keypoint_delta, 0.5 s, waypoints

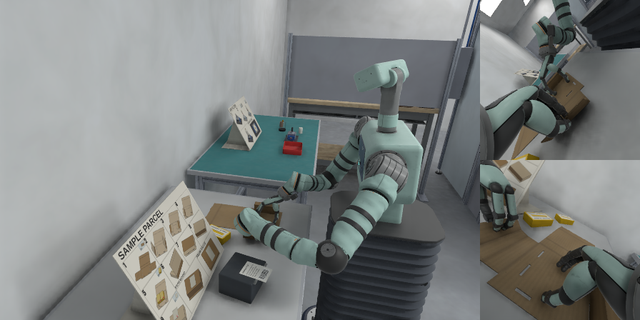R 130 771 1211, -13 94 -33, -97 -5 23, 50, tips 13 8 105, 18 71 105, 3 71 105. L 83 755 1071, 5 97 24, -22 24 -94, 0, tips 13 -30 104, 18 -41 103, 4 -42 104. Base. Camera 787, 1 38 92, 100 -2 0

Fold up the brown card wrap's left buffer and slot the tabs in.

R499510499507500500498501502t496498500i500500500m499503502 L499501500501499501501499501t505468482i498518489m501511494 B500500500
